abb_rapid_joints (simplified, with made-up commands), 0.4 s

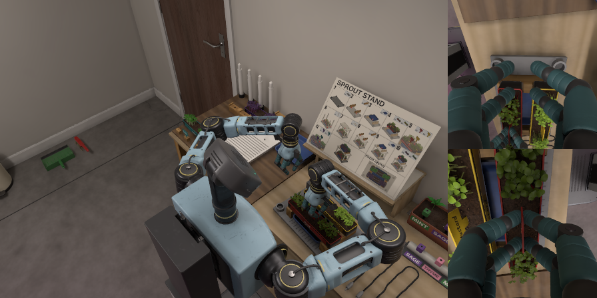R joints 95 24 -96 102 95 -85 -95, 416 -30 142, -4 -1 -100, -99 12 4, 0, tips 19 -6 130, 19 6 130, -19 6 130, -19 -5 131. L joints 83 41 -74 100 89 -103 -129, 471 163 191, -5 0 -100, 99 -11 -5, 17, tips 19 17 131, 19 -17 131, -19 -17 131, -19 17 131. Torso joints 644. Base. Camera -237 -490 1254, 38 60 -70, 78 -61 -10
T_ROB_R: MoveAbsJ [94.7,23.7,-96.5,102.3,95.1,-85.3,-94.9], v10, fine, tool0;
T_ROB_R: g_MoveTo 0.0;
T_ROB_R: Set_thumb [18.6,-6.0,130.1];
T_ROB_R: Set_index [18.6,5.8,130.2];
T_ROB_R: Set_middle [-18.6,6.3,130.2];
T_ROB_R: Set_ring [-18.6,-5.4,130.7];
T_ROB_L: MoveAbsJ [83.1,41.4,-74.4,99.7,88.7,-103.2,-128.5], v10, fine, tool0;
T_ROB_L: g_MoveTo 17.4;
T_ROB_L: Set_thumb [18.7,16.8,131.4];
T_ROB_L: Set_index [18.6,-16.7,131.4];
T_ROB_L: Set_middle [-18.6,-16.9,131.2];
T_ROB_L: Set_ring [-18.6,17.3,131.0];
Set_torso [644.0];
Set_base [0.0,0.0,0.0];

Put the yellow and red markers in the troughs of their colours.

T_ROB_R: MoveAbsJ [94.8,23.4,-98.8,102.1,94.7,-83.0,-95.0], v40, fine, tool0;
T_ROB_R: Set_thumb [18.6,10.3,121.8];
T_ROB_R: Set_index [18.6,-21.3,112.1];
T_ROB_R: Set_middle [-18.6,-22.6,110.3];
T_ROB_R: Set_ring [-18.6,23.8,111.2];
T_ROB_L: MoveAbsJ [83.3,41.3,-74.3,99.6,88.9,-103.5,-128.5], v10, fine, tool0;
T_ROB_L: g_MoveTo 17.2;
T_ROB_L: Set_index [18.6,-16.6,131.4];
T_ROB_L: Set_middle [-18.6,-16.8,131.2];
T_ROB_L: Set_ring [-18.6,17.4,130.7];
Set_torso [641.7];
Set_base [0.1,0.1,0.0];
